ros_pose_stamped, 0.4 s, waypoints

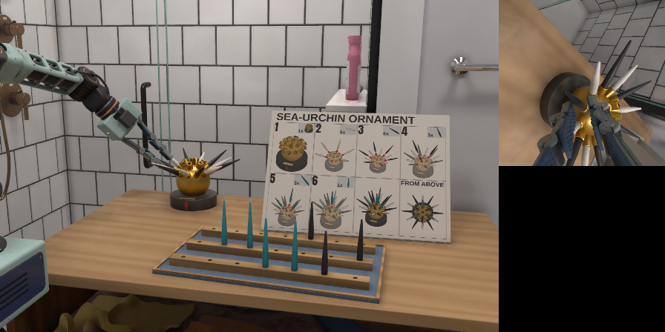R 786 -13 127, 38 -58 -72, 64 -39 66, 20. Base. Camera -542 -535 425, 95 20 -22, 21 -98 0
pose: {position: {x: 0.7857, y: -0.0129, z: 0.1266}, orientation: {x: 0.833, y: 0.407, z: 0.046, w: 0.371}}
gripper: {position: 0.0198}
base: {forward: 0.0000, left: 0.0000, turn_left: 0.000}

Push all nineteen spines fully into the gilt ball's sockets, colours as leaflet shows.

pose: {position: {x: 0.7447, y: 0.0012, z: 0.1854}, orientation: {x: 0.839, y: 0.405, z: 0.059, w: 0.358}}
gripper: {position: 0.0258}
base: {forward: -0.0001, left: 0.0000, turn_left: 0.000}
